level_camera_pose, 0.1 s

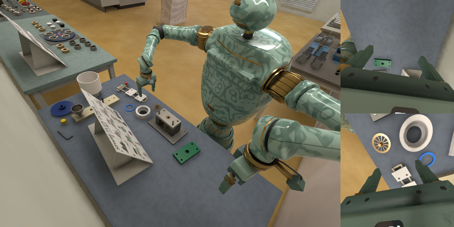R -99 668 807, 1 100 0, -79 1 -62, 83. L 231 463 190, 0 100 -1, -86 0 -51, 110. Base. Camera 792, 5 73 69, 100 -7 0
R475667452501600500421501438083 L558616297500600499414500449110 B500500500

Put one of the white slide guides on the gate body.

R468674462500600500433500426083 L558616297500600499414500450110
